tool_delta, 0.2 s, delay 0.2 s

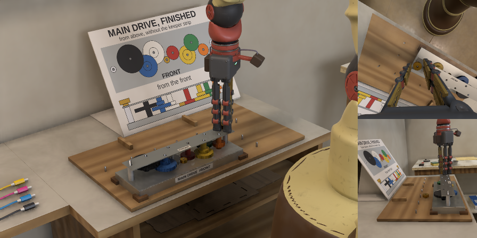R 92 632 1326, 0 100 1, -37 1 -93, 36. Camera 732, -1 43 90, 100 3 0

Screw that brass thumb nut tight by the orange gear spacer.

R500500500500500463464
